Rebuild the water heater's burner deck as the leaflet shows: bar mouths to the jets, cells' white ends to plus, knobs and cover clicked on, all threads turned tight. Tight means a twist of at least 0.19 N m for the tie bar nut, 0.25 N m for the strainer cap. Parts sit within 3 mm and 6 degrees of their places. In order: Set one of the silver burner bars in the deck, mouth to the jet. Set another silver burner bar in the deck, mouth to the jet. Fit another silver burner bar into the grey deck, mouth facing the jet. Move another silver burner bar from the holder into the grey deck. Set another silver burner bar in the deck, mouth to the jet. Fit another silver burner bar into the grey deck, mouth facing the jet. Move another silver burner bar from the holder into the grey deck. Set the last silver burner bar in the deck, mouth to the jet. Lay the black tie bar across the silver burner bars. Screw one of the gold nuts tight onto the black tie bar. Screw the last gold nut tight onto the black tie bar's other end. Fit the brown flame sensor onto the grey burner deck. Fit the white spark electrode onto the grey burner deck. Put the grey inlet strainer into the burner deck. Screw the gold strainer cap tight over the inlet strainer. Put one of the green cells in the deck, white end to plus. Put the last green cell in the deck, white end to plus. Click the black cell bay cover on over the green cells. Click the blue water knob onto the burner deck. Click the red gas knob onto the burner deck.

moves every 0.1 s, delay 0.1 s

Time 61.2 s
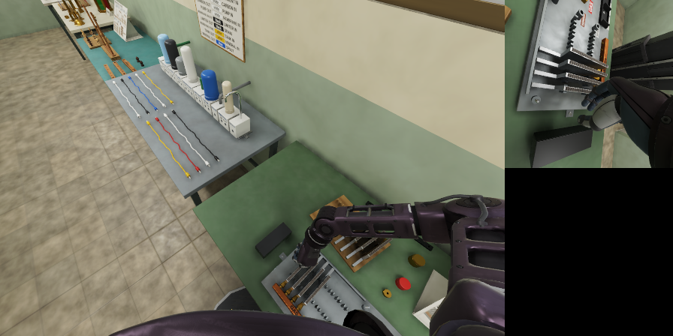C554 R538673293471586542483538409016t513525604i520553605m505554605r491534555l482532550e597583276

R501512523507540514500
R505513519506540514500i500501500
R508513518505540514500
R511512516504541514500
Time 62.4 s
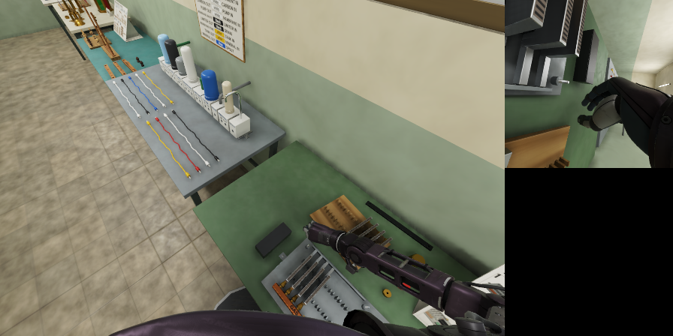C554 R562680313517578560403502525016t513525604i520554605m505554605r491534555l482532550e601599240

R557490513495539517500
R561489512492537516500
R562489511489534515500e500500487
R556491507485530513500e500500494
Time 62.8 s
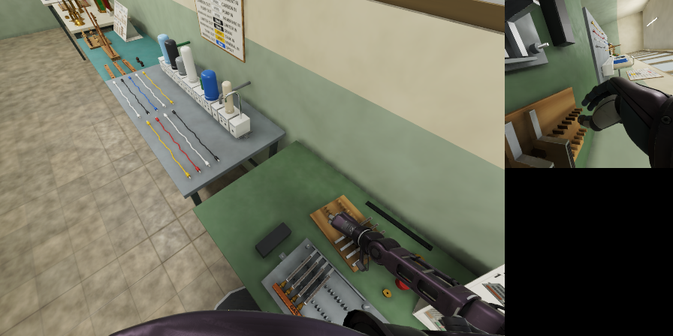C554 R584676317524587542427488568016t513525604i520554605m505554605r491534555l482532550e601599233

R547494502482525512500e502497501
R534497498482518510500
R523499496484512509500
R512502496488506506500
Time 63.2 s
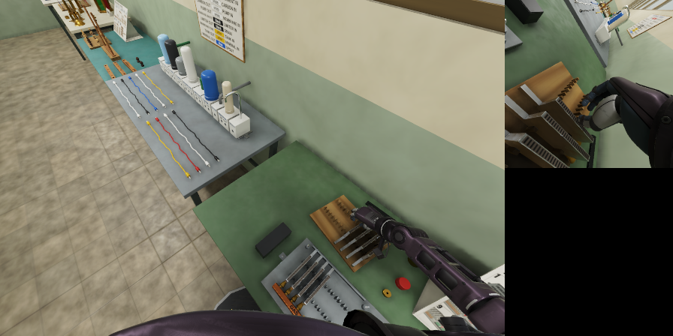C554 R599675316518597515449496586016t513525604i520554605m505554605r491534555l482532550e603597235

R505503497493503504500
hold
R499501499
hold
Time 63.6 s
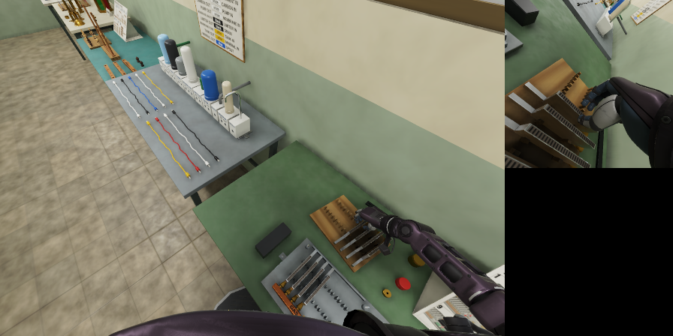C554 R600676315515599509451500587016t513525604i520554605m505554605r491534555l482532550e603597236

hold
hold
hold
R499500500
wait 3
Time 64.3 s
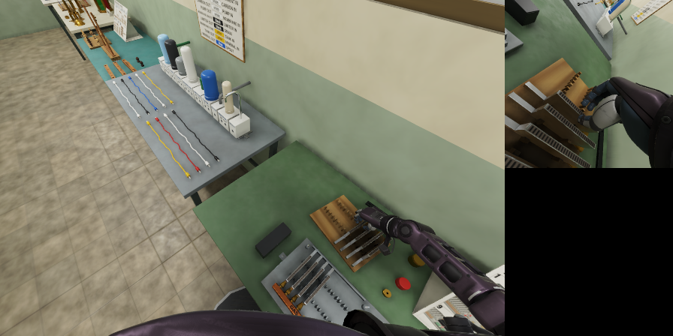C554 R600676315515598509451500587016t513525604i520554605m505554605r491534555l482532550e603597236

R499505501
R499511501499500500500
R499514501
R498511501
R499506500500500499500
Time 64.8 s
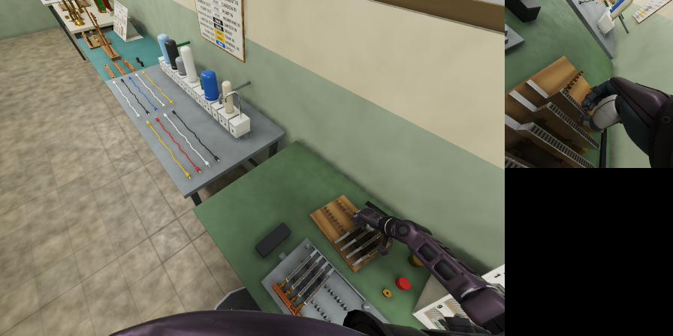C554 R600680315515599508451500587016t513525604i520554605m505554605r491534555l482532550e600600238

hold
hold
hold
Rt500504500i498498500m499497500
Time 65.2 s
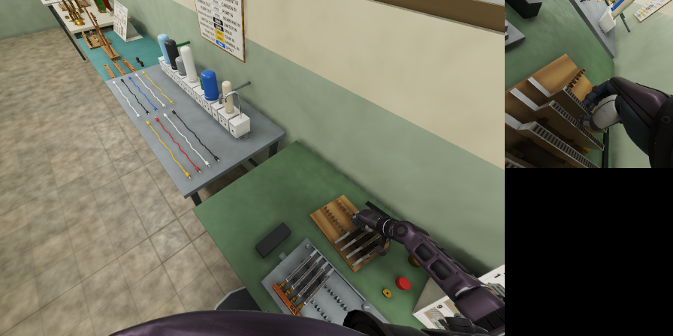C554 R601681315515598508451501587016t513525604i520554605m505554605r491534555l482532550e600600238

Rt501511497i498495498m499495498
Rt501511497m499495498
Rt502511497i500495499m499495498
Rt501511496i500495498m499495498
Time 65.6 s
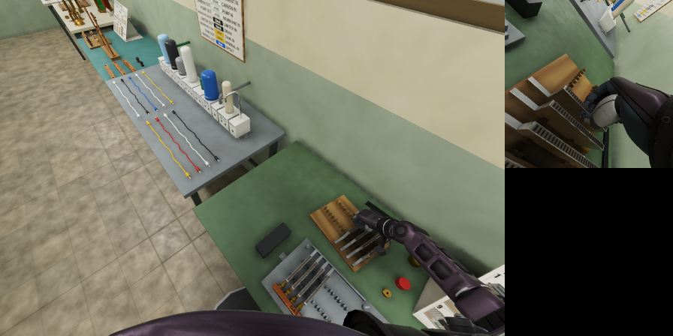C554 R601681315515598508451501587006t514532603i518550604m504550604r491534555l482532550e600600238

Rt501512495
hold
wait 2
R498493500
R498484500
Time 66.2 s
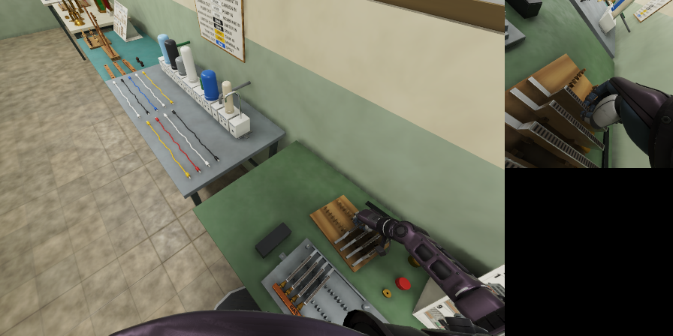C554 R600681315515598508451501587005t513533603i519550604m503550604r491534555l482532550e600600238

R499470500
R498459500
R493456501500496499500
R484461501499490498500
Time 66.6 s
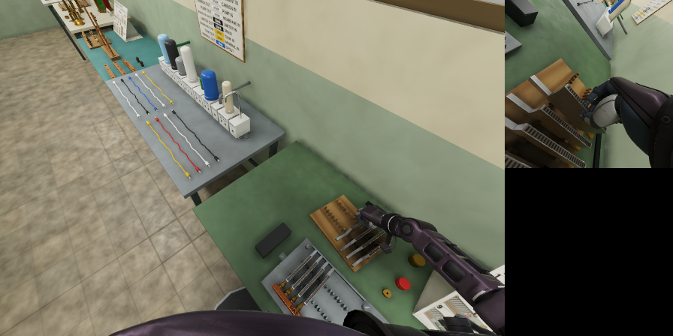C554 R600669315516598508451501587005t514533602i519551604m503550604r491534555l482532550e606591235

R472471502498480495500
R461480502498471493500
R451486500501464491500
R446487497504461490500
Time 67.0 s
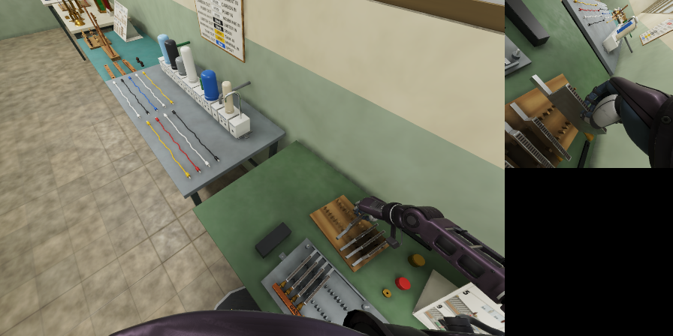C554 R590659316520597512429506570005t514533602i519551604m503550604r491534555l482532550e608587238

R442488491506460492500
R439488485505460495500
R439490477503461497500
R440492472501461498500
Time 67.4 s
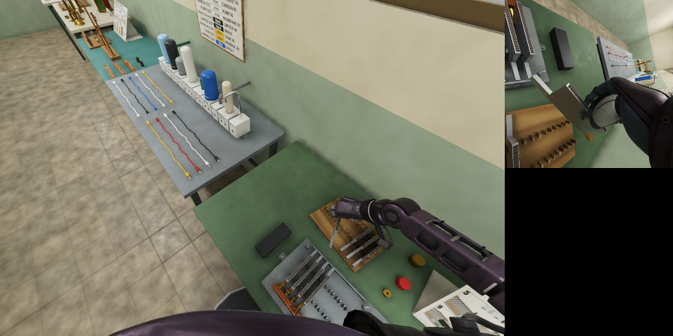C554 R568655313519594529404512526005t514533602i519551604m503550604r491534555l482532550e608588240

R446495465499460498500
R451497460497459498500
R459500456496457497500
R467502456496457496500
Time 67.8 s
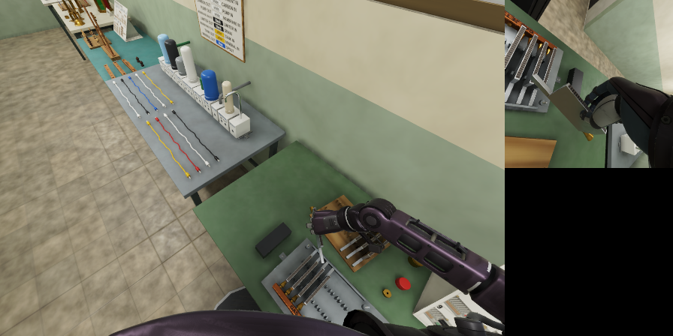C554 R548653299505594535405515474005t514533602i519551604m503550604r491534555l482532550e606591244

R477503457496457496500
R484504459496458496500
R492506463496459496500e498497517
R497507466497459496500e500491523
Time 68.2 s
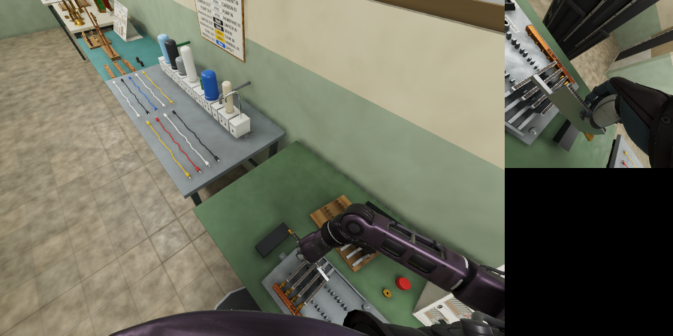C554 R539654284492595530434518427005t514533602i519551604m503550604r491534555l482532550e603593248

R503507471497461496500e501487526
R505507474496464497500e499489525
R508506478496466497500e498489525
R510507480495467497500e496489526
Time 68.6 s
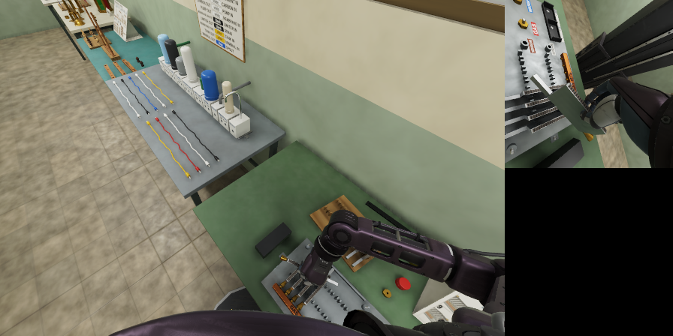C554 R540657272484597521478517404005t514533602i519551604m503550604r491534555l482532550e603589258

R513507482495466497500e494489527
R515507484494466497500e492489529
R518506486494464496500e490488531
R519506489493465496500e487489532
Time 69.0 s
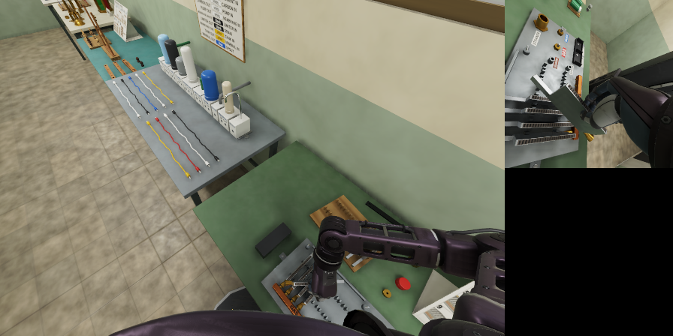C554 R546660265481598506523511403005t514533602i519551604m503550604r491534555l482532550e601585268

R519505491492467496500e485489532
R517505493492471496500e483490531
R513508494494477497500e481494527
R510513496496483497500e482498522
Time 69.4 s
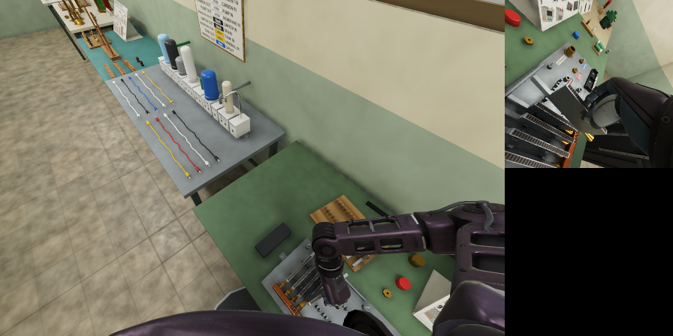C554 R553662261486598490561500421005t514533602i519551604m503550604r491534555l482532550e595581280

R505520497498490498500e482504517
R502524499e483507513
R499521499499499500500
R499514500
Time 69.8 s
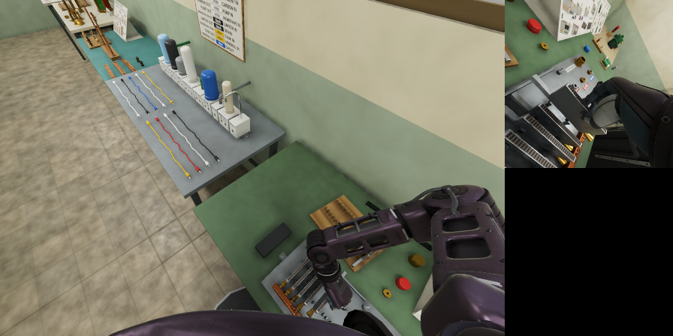C554 R555670260490598486570497429005t514533602i519551604m503550604r491534555l482532550e589583285

R499506500500500500500
R499502500
hold
hold
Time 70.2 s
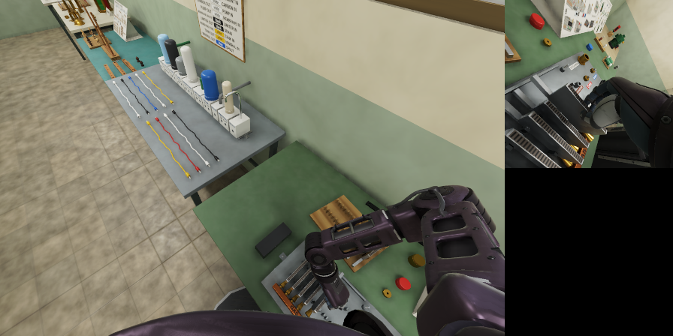C554 R555673260489598485570497429005t514533602i519551604m503550604r491534555l482532550e588584285

R499500499498500501500
R500501500495499502500
R500503500495499502500
R500504500
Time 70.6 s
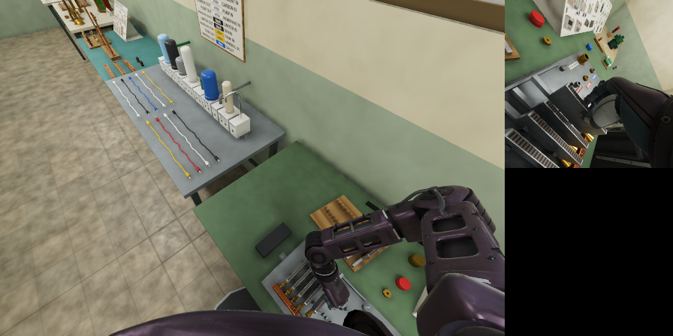C554 R556673260488597481571495430005t514533602i519551604m503550604r491534555l482532550e588585285

R499505500499500500500
R499506500
R499506500
R499506500
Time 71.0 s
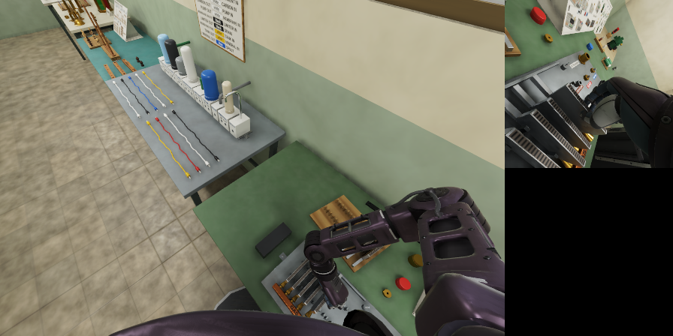C554 R556676260487597480571494430005t514533602i519551604m503550604r491534555l482532550e587586285

R499506500
R499506500
R500505500
R500505501
